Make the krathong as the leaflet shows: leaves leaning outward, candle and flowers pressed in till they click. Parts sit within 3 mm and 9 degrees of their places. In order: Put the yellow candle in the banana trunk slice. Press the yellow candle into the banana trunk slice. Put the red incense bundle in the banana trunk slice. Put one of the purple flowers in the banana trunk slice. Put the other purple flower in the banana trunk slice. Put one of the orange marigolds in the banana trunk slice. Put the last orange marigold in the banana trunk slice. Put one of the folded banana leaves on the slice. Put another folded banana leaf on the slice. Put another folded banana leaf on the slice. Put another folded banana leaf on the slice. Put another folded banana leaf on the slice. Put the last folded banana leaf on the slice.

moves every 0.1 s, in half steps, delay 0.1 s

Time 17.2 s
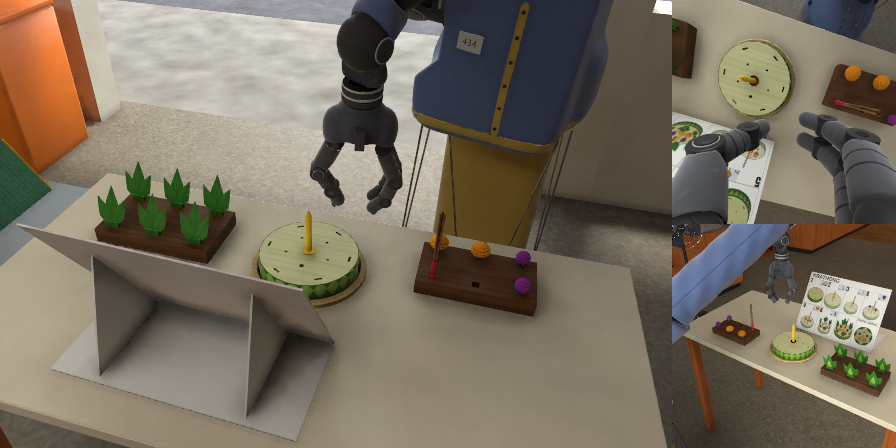C537 R514628443498600507600502493036t500470677i515528678m485528678e476513538

R609490474478530512500
R608490496480528514500
R606490520480528514500e550480481
R591496540482524512500e560456497
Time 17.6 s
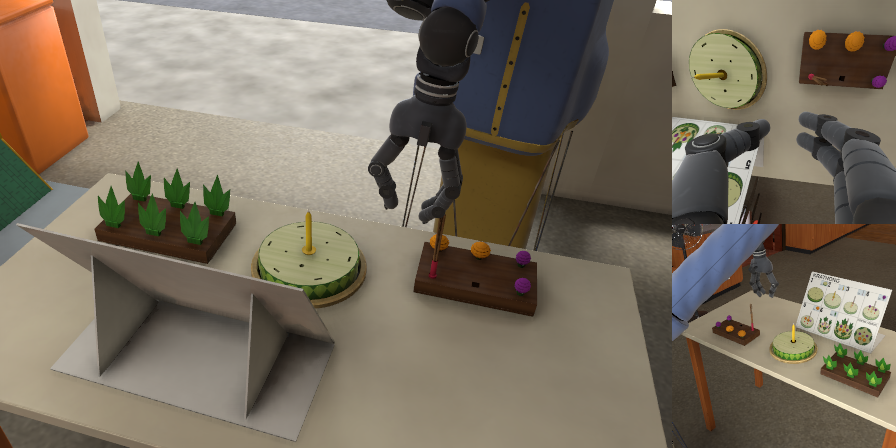C537 R533626438489599495596509473036t500470677i515528678m485528678e485512531

R567506553486520512500e554458503
R549528551488520512500e542486487
R533562537490522512500e537516463
R523580524490522514500e541530449
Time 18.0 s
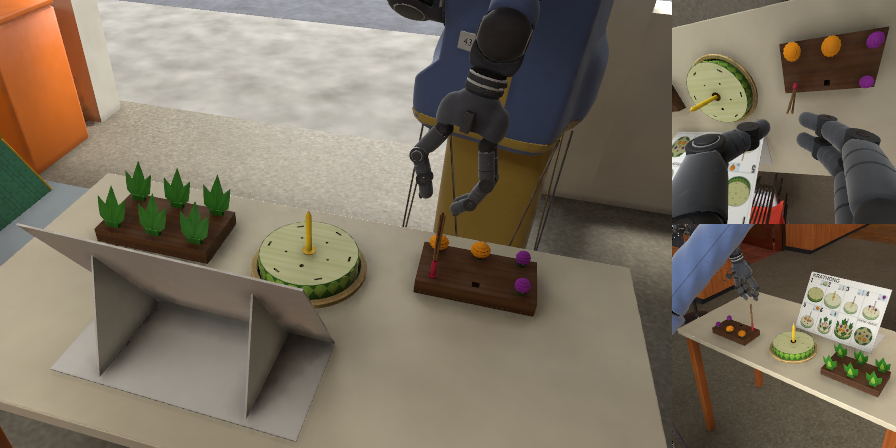C537 R549630448476596485587515453036t500470677i515528678m485528678e496504530

R514578514492518514500e541536449
R510560508494514510500e533532459
R506538504496508504500e517524474
R502520502
